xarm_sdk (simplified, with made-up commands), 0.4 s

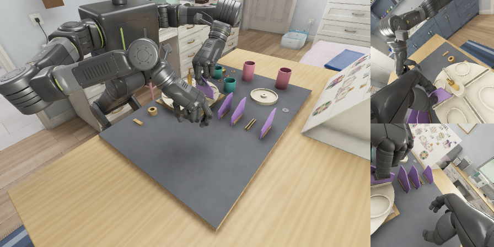R 553 -163 969, 0 0 -100, 91 42 0, 50, tips 15 14 124, 24 79 125, 6 80 125, -10 40 66, -21 39 59. L 475 -6 999, 0 0 -100, 0 100 0, 0, tips 15 -38 124, 24 -51 126, 6 -54 125, -11 -43 56, -22 -42 51. Base. Camera 839 -500 1341, -51 55 -66, 76 65 -5
right.set_servo_cartesian([553.0, -163.4, 968.8, -179.9, 0.2, 115.0])
right.set_gripper_position(446)
right.move_thumb(14.8, 13.9, 124.0)
right.move_index(23.9, 79.1, 125.1)
right.move_middle(6.3, 79.5, 125.2)
right.move_ring(-10.0, 40.0, 65.8)
right.move_little(-21.1, 39.4, 59.5)
left.set_servo_cartesian([475.3, -5.9, 998.9, 179.9, 0.2, 179.8])
left.set_gripper_position(0)
left.move_thumb(14.6, -38.4, 124.5)
left.move_index(24.4, -51.1, 126.0)
left.move_middle(6.3, -53.7, 125.2)
left.move_ring(-10.5, -43.2, 55.5)
left.move_little(-22.0, -41.7, 50.6)
base.move(0.0, 0.0, 0.0)

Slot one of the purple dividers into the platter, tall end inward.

right.set_gripper_position(449)
right.move_thumb(15.1, 13.3, 124.5)
right.move_index(23.8, 79.3, 124.9)
right.move_middle(6.2, 79.8, 125.0)
right.move_ring(-10.1, 39.9, 65.8)
right.move_little(-20.8, 39.4, 59.5)
left.set_servo_cartesian([471.5, -3.5, 997.5, 182.4, 0.2, 185.0])
left.move_thumb(17.6, -54.5, 118.5)
left.move_index(21.6, -42.4, 122.3)
left.move_middle(5.6, -46.7, 122.0)
left.move_ring(-10.8, -43.5, 55.3)
left.move_little(-21.2, -40.8, 51.3)
base.move(0.1, 0.1, 0.0)
